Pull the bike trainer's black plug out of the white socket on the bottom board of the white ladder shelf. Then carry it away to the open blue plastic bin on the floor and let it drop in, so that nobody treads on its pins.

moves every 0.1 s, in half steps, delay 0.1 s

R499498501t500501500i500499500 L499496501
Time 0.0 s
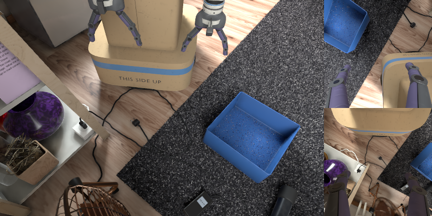C555 R466595380500600500599500485126t500426646i500574647e419503395 L539618395500600500401500515126t500575646i500426647e585526383

R497506497496496501500t500512500i500488500
R493520493490492504500
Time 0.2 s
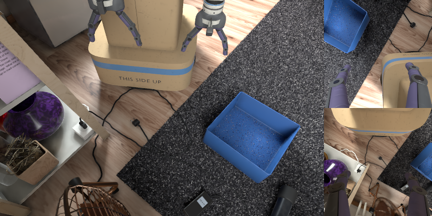C555 R466595380500600500599500485126t500427646i500573647e419503395 L539618395500600500401500515126t500575646i500426647e585526383

R489536485484486506500t500510499i500490499
R487548480481482509500t500507499i500490499
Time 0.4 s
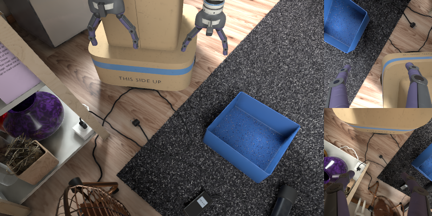C555 R465598379498600496599501488109t500437646i500562647e420504395 L539618395500600500401500515126t500575646i500426647e585526383

R484558474477478510500t500506500i500489500
R487562471474476510500t500506500i500488500e514554498
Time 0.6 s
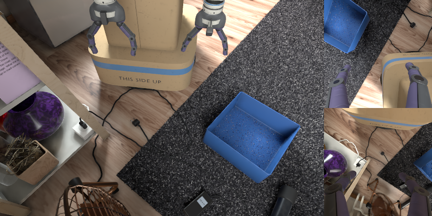C555 R464604376495599488600504496099t500441646i500557646e422507395 L539618395500600500401500515126t500575646i500426647e585526383

R489566470473476511500t500506500i500488500e513568499
R490568468471476513500t500507500i500488500e514574504
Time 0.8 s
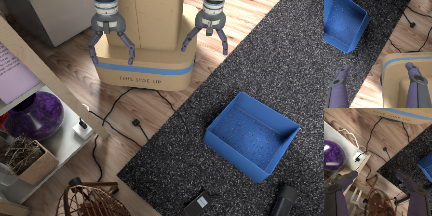C555 R463611372493597479600508504089t500445646i500550647e423512395 L539618395500600500401500515126t500575646i500426647e585526383

R493566468470476511500t500508500i500488500e510576508
R497568467470474511500t500508500i500488500e508582512
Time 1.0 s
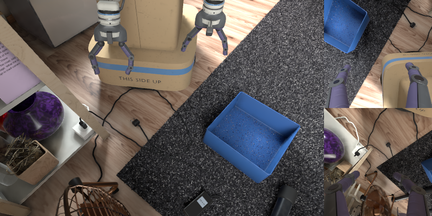C555 R462618368491595469598513511077t500449646i500543647e425519395 L539618395500600500401500515126t500575646i500426647e585526382

R500566470473476511500t500508500i500488500e505582514
R503560470474478510500t500508500i500488500e502578517
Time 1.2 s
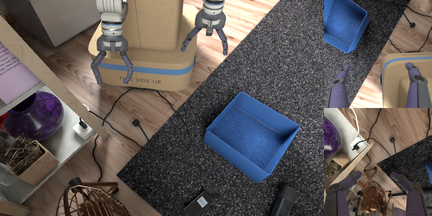C555 R462625365490591459596519519065t500454646i500536647e426527396 L539618395500600500401500515126t500575646i500426647e585526383

R503548476478482509500t500508500i500495500e498564518
R502538482481484506500t500512500i500495500e496552517
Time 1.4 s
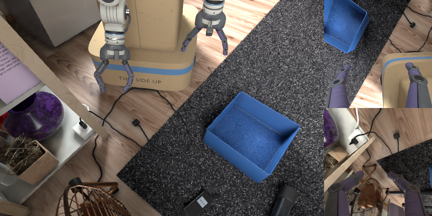C555 R462631361490587451594524524053t500459646i500529647e426535398 L539618395500600500401500515126t500575646i500426647e585527382

R501524489487490504500t500512500i500496500e497532511
Rt500508500i500499500e497516506
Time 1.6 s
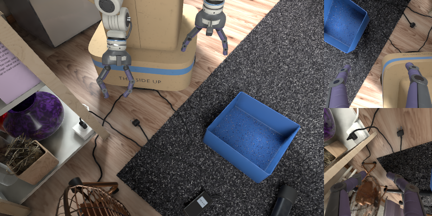C555 R462635359491583445592528527044t500466646i500527647e426540400 L539618395500600500401500515126t500575646i500426647e585526383

Rt500509498i500483495
Rt500504500i500499500
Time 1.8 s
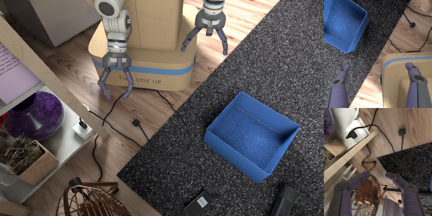C555 R462636359491583444592528528037t500472646i500525647e426542400 L539618395500600500401500515126t500575646i500426647e585526383

Rt500512497i500483495
Rt500500501i500507502
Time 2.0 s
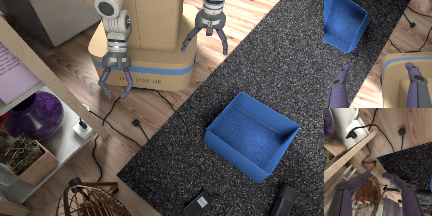C555 R462636359491583444592528528026t500476645i500519645e426542400 L539618395500600500401500515126t500575646i500426647e585526383

hold
R500496503
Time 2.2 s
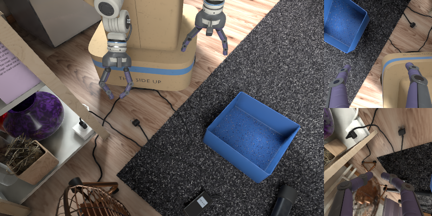C555 R462636359491583444592528528022t500479645i500517645e426542400 L539618395500600500401500515126t500575646i500426647e585526383

hold
R499496501t500499500
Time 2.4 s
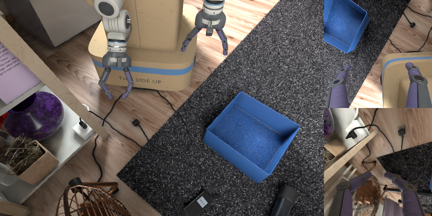C555 R462636359491583444592528528031t500476646i500524646e426542400 L539618395500600500401500515126t500575646i500426647e585526383

R499496501
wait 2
R501496501e477528507
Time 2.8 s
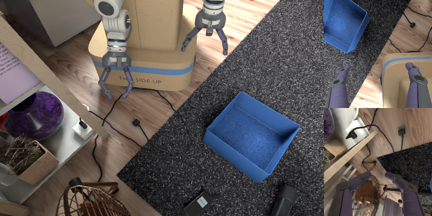C555 R462636359491583444592528528033t500475646i500524646e426542400 L539618395500600500401500515126t500575646i500426647e585526383

Re458554516
Re451566523
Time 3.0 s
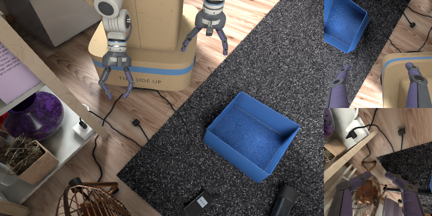C555 R463635359492583444592528528033t500475646i500524647e424544401 L539618395500600500401500515126t500575646i500426647e585526383

Re455564530
Re459562535
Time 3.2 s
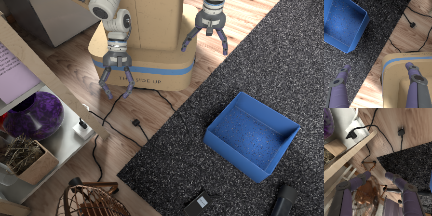C555 R463635359491583445592528528033t500475646i500524647e419551403 L539618395500600500401500515126t500575646i500426647e585526383

Re466556536
R499498501e470554541 L501498501
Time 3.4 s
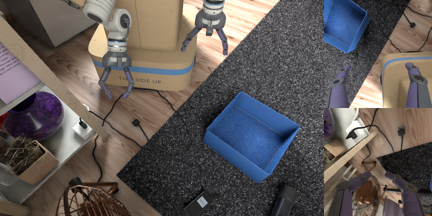C555 R463635359491583445592528528033t500475646i500524647e415557406 L539618395500600500401500515126t500575646i500426647e585526383

Re472548541
Re480544540
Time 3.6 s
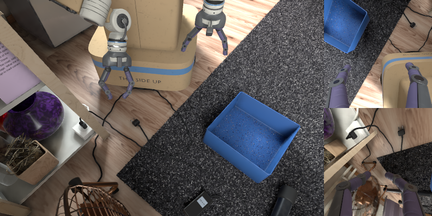C555 R462636359491583445592528527033t500475646i500524647e412563411 L539618395500600500401500515126t500575646i500426647e585526383

Re485538537
Re490532533
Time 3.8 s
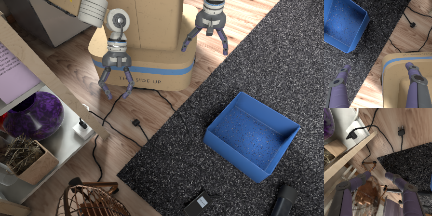C555 R462636359491583445592528527033t500475646i500524647e410568415 L539618395500600500401500515126t500575646i500426647e585526383

Re495528534
Re500524533
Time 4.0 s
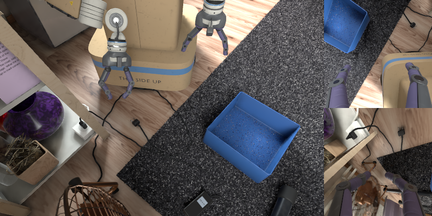C555 R462636359491583445592528527033t500475646i500524647e409572419 L539618395500600500401500515126t500575646i500426647e585526383

Re506522530
Re509518525
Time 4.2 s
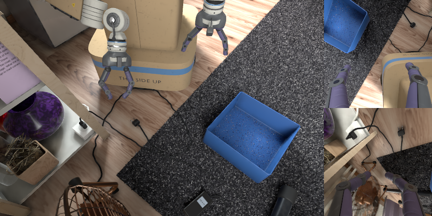C555 R462636359491583445592528528033t500475646i500524647e408574423 L539618395500600500401500515126t500575646i500426647e585526383

hold
hold
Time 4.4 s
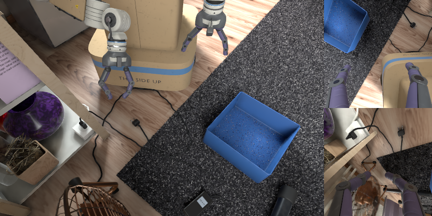C555 R462636359491583445592528528033t500475646i500524647e409576425 L539618395500600500401500515126t500575646i500426647e585527383

R499498501500500500500
hold
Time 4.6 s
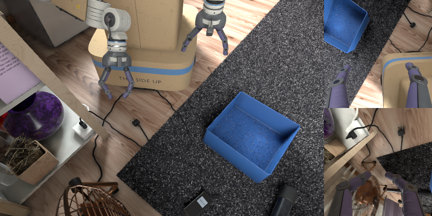C555 R462636359492583445592528528033t500475646i500524647e409577426 L539618395500600500401500515126t500575646i500426647e585526383

hold
R484498503499502499500
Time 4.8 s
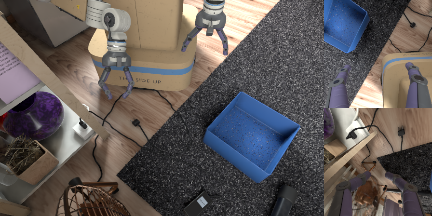C555 R462636359491583445592528528033t500475646i500524647e409577426 L539618395500600500401500515126t500575646i500426647e585526383

R466500510499504496500
R444506516502506493500
